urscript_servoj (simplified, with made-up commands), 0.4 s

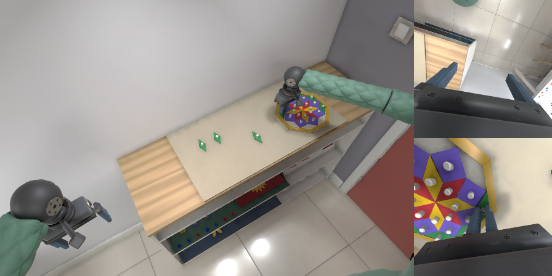R joints 45 60 -52 92 72 -84 28, 776 -504 43, 3 7 -100, 5 100 7, 11. L joints 82 73 -75 122 92 -97 49, 626 395 324, 0 0 -100, 0 100 0, 110. Torso joints 800. Base. Camera 264 186 990, 51 -26 -82, -55 -83 -8
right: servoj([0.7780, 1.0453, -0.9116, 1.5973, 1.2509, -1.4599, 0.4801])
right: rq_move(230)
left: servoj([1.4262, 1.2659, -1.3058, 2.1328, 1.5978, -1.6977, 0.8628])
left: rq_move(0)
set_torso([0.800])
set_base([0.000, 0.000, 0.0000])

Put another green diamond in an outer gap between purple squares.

right: servoj([0.7915, 1.0363, -0.9302, 1.5963, 1.2164, -1.4926, 0.4951])
right: rq_move(255)
set_base([0.000, 0.000, -0.0001])
